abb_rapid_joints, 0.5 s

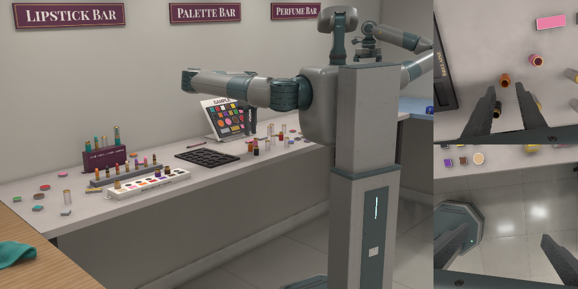R joints 161 80 -131 121 -65 110 -139, 381 -476 307, 0 0 -100, 0 -100 0, 128. L joints 95 30 -96 111 -87 85 96, 545 100 96, 0 0 -100, 26 -97 0, 36. Torso joints 687. Base. Camera -1314 1193 622, 87 -42 -26, -45 -89 -3
T_ROB_R: MoveAbsJ [161.2,79.8,-130.7,120.6,-65.1,110.0,-139.1], vmax, fine, tool0;
T_ROB_R: g_MoveTo 128.0;
T_ROB_L: MoveAbsJ [95.4,30.3,-96.4,111.2,-86.9,84.8,95.6], vmax, fine, tool0;
T_ROB_L: g_MoveTo 35.8;
Set_torso [686.6];
Set_base [0.0,0.0,0.0];

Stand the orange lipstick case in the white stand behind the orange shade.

T_ROB_L: MoveAbsJ [91.1,30.3,-98.7,111.0,-92.0,82.0,95.8], vmax, fine, tool0;
Set_base [0.0,-0.1,0.0];
